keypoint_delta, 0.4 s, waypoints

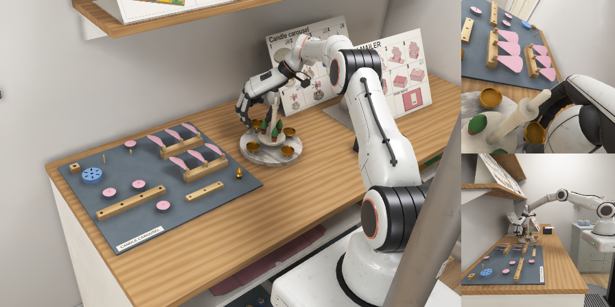R 122 832 1292, -2 100 3, -100 -2 -5, 37, tips 21 37 177, 34 94 177, 8 96 178, -15 61 79, -31 59 72. Base. Camera 898, 2 60 80, 100 -4 0

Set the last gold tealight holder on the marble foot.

R500508498486500501516500502t501512497i499494499m500494498r500500500l501500500 B500500500
